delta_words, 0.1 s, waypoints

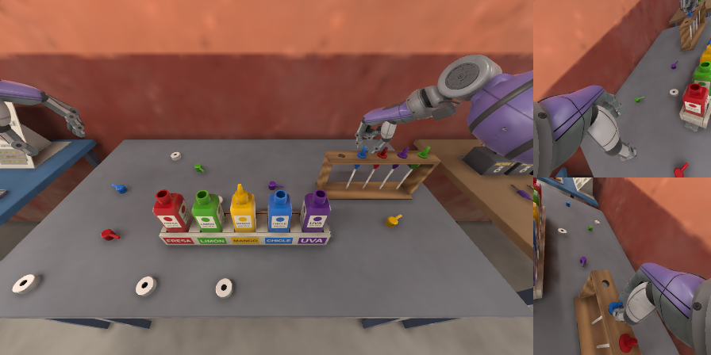R 284 298 419, 0 100 0, -71 0 71, 7, tips 15 31 124, 15 62 126, 6 43 74, -10 40 66. L -436 203 315, 0 100 0, -50 0 -86, 65, tips 15 -7 125, 21 -86 126, 4 -87 126, -12 -86 121. Base. Head 0 45. Camera 490, 0 71 71, 100 0 0

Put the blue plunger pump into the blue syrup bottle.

R left 1 down 7 tipaway 0 close 6t499503500i500495500m500500500r500500500 L left 1 ccw 1 close 1t500501500i500499500m500499500r500500500 B499500500 E498499
